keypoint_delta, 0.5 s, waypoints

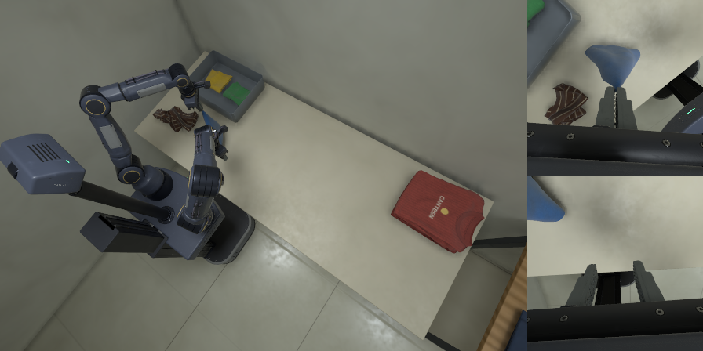R -350 1079 461, 0 100 0, 83 0 -56, 44. L -429 967 664, 0 100 -1, 6 -1 -100, 2. Base. Camera 1341, -12 94 31, 99 13 0

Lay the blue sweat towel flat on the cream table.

R500500501 L539438458500501504502501495 B500500500
